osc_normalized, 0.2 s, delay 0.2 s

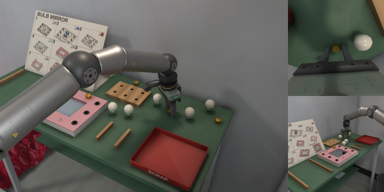R 741 -235 20, 13 -11 -98, 65 76 0, 41. Base. Camera -82 -535 702, 72 37 -58, 48 -88 3

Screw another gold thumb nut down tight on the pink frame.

[0.002, -0.001, -0.002, 0.000, 0.000, 0.000, 0.77, 0.000, 0.000, 0.000]
